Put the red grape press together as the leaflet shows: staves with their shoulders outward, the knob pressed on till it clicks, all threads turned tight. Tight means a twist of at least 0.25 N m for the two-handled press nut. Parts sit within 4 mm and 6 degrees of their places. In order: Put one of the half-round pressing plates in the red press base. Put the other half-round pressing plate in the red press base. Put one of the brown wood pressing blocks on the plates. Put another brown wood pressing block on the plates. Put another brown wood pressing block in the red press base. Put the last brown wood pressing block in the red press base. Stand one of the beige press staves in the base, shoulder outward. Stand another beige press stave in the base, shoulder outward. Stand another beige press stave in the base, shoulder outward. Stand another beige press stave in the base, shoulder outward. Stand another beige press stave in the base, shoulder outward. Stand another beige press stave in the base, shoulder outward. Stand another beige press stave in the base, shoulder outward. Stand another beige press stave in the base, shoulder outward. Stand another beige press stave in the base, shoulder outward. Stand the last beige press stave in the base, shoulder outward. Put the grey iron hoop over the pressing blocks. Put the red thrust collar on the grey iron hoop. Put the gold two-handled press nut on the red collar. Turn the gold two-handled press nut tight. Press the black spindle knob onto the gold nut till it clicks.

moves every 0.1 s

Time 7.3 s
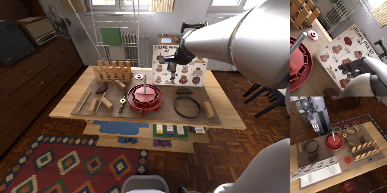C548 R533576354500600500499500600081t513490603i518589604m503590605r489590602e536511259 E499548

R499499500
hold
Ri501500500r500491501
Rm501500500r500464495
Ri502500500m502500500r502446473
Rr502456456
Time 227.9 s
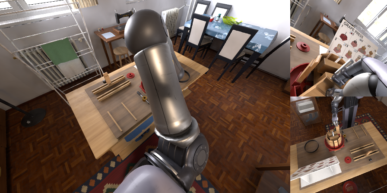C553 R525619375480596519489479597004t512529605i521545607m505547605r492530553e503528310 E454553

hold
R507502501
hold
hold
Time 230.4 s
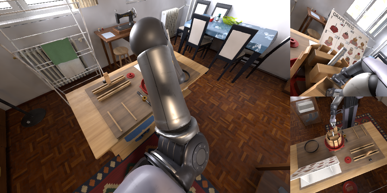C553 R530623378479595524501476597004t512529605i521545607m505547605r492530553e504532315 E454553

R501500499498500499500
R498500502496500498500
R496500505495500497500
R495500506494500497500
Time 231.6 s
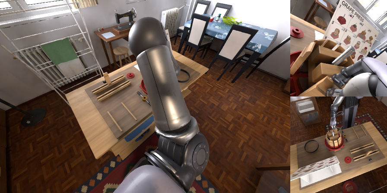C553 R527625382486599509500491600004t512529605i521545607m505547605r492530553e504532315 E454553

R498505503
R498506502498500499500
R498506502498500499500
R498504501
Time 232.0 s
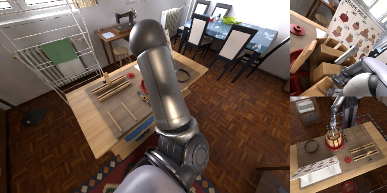C553 R527627383488599507500493600004t512529605i521545607m505547605r492530553e504533316 E454553

R498502500
hold
hold
hold
Rt501508498i499497499m500497499r500499501
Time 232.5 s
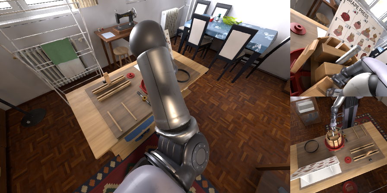C553 R527628384488599506500494600004t512529605i521545607m505547605r492530553e504533316 E454553

R500498499t500502500i500499500m500499500r500499500
R500497499t500499500i500501500m500501500r500501500
R500495499t500498500i500503501m500502500r500501499
R500491499t500497499i500504500m500504499
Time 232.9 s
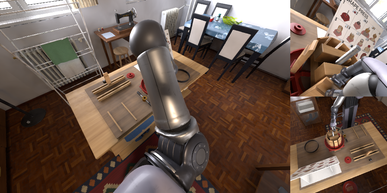C553 R527628384488599506500494600008t512527605i520546607m506548605r492530553e504533316 E454553

R498487499t500497500i500507501m500505500
R489483499498497500500t501495499i499512500m500506500r500501502
R477480500496494501500t501498500i500509499r500502502
R460479510494490501500i500506498r500503502
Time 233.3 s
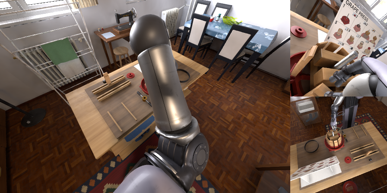C553 R524623384488599504498496600019t512523605i519554607m506554605r492531554e505530313 E454553

R448480523493488500500i500501498
R439485533497489497500
R435492536503492494500
R438499532509496492500r500500501e465522500
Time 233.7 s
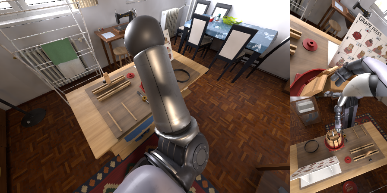C553 R507618392490599498486500599019t513523605i519555605m506555605r492533555e500531312 E454553

R445504525512499493500e468521499
R460506517511500494500
R473507511508501496500
R486505506
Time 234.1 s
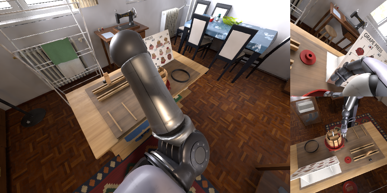C553 R492620400497600509484490598019t513523605i519555605m506555605r492533556e492537312 E454553

hold
hold
hold
hold
hold
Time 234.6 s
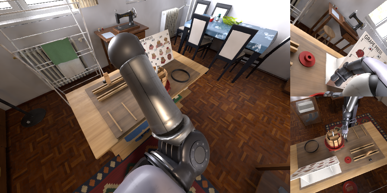C553 R491621401498599511485489598019t513523605i519555605m506555605r492533556e491538312 E454553

hold
hold
R500498498
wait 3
B500499501
B499493506
B498482516
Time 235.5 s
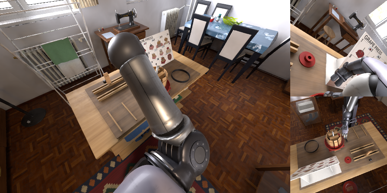C553 R491621401498599511485489598019t513523605i519555605m506555605r492533556e491538313 E454553

R502500500 B497469527
B497457538
B497447546
B497440552
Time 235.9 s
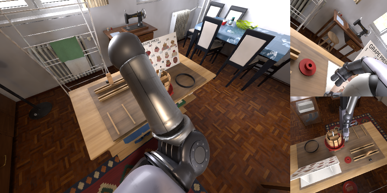C553 R491621401498599511485488598019t513523605i519555605m506555605r492533556e491538313 E454553

B496436556
B496435558
B497437556
B497441551
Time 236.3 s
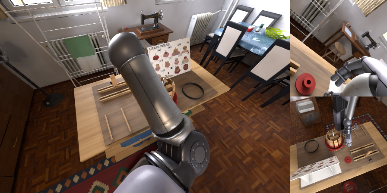C553 R491621401498599511485489598019t513523605i519555605m506555605r492533556e490538312 E454553

B497449545
B497459536
R498498497 B498471526
B499484514
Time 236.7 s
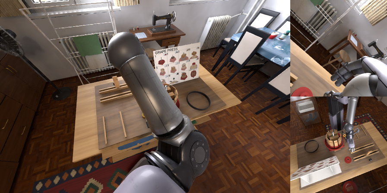C553 R490621400498599511485489598019t513523605i519555605m506555605r492533556e490538311 E454553

hold
hold
hold
hold
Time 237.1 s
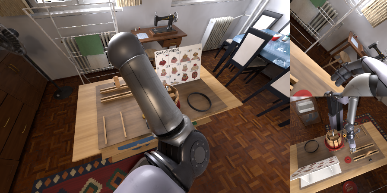C553 R491621401498599511485489598019t513523605i519555605m506555605r492533556e491538312 E454553

hold
hold
hold
hold
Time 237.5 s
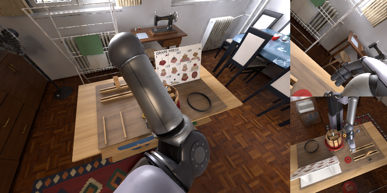C553 R491621401498599511485489598019t513523605i519555605m506555605r492533556e491538312 E454553

R491497499500500499500t500501500
R480496499500499498500
R462498499500498497500
R446502499500497495500
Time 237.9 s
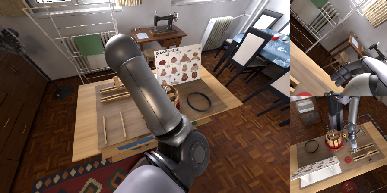C553 R486620401499599511484489598018t513524605i519555605m506555605r492533556e487539311 E454553

R434508498500496495500
R427512498500495495500
R425515496502494496500
R428517495503493497500
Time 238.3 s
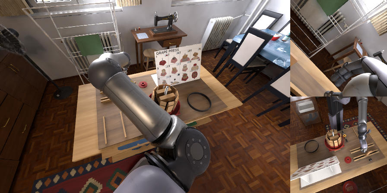C553 R465624401505599511478490597018t513524605i519555605m506555605r492533556e474552306 E454553

R437517494503493499500
R448516494503493500500
R463514495
R475512497502497501500
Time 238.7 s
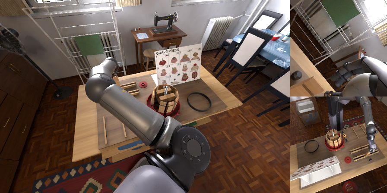C553 R448628400505599514472488595018t513524605i519555605m506555605r492533556e469563303 E454553

R487508498
R494503499501499500500
hold
hold
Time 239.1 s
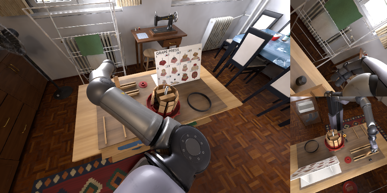C553 R443631400505599515470487594018t513524605i519555605m506555605r492533556e469566303 E454553

hold
R502508500500499501500e501505502
R503516501
R503521501500498501500
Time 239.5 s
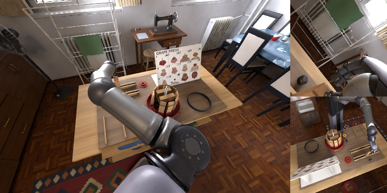C553 R444633400504599515469487594018t513524605i519555605m506555605r492533556e469567304 E454553

R502520501
R501513500
hold
hold
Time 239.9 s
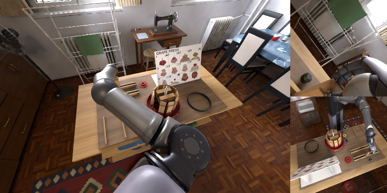C553 R444639400503599515468486594018t513524605i519555605m506555605r492533556e470570306 E454553

hold
R500499498
hold
R499498498501501500500t500506500i500496500m500495500
R498498498
Rt500506500i500496500m500495500
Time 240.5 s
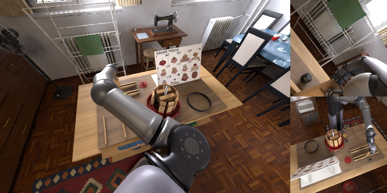C553 R444639400503599516469486594010t513529605i519552605m506551605r492533556e469570305 E454553

Rt500506500i500496500m500495500
R501499499t500506500i500496500m500495500
R501499499t500501499i500495500m499500500
Rt500505498i500499500m499498499
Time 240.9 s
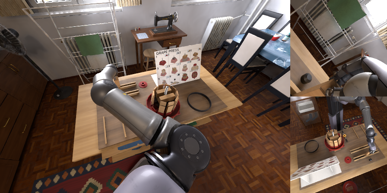C553 R444639400503599516469486594006t513530606i520549606m506549606r492533556e469570305 E454553

Rt501510496i500497498m499496497r500501498
Rt501515495i499496498m500493497r500500497
Rt501515495i499494498m500493497
Rt500508497r500498499
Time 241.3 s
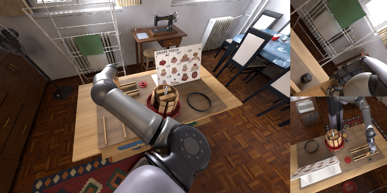C553 R444639400503599516469486594004t513532605i520550605m505549605r492533553e469570305 E454553

Rt501513495i499494498r500498499
Rr500498499
Rr500498500
hold
hold
Rr500499501
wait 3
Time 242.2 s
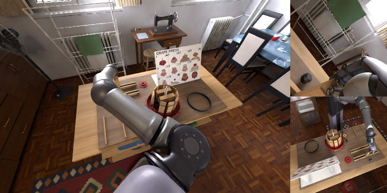C553 R444639400503599516469486594004t513532604i520549605m505548605r492530554e469570305 E454553

Re502496501
Re505491505
Re508487509
Re511484511
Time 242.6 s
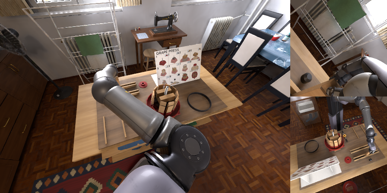C553 R444639400504599516469486594004t513532604i520549605m505548605r492530554e471568307 E454553

Re511486512
Re511487510
Re511489510
Re510491509
